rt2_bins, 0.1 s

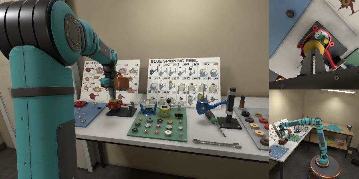R 756 188 90, 0 0 -100, 83 -56 0, 6. Base. Camera -18 -216 430, 89 31 -33, 31 -95 -7

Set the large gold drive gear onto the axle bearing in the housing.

0 128 128 128 128 128 128 245 128 128 128
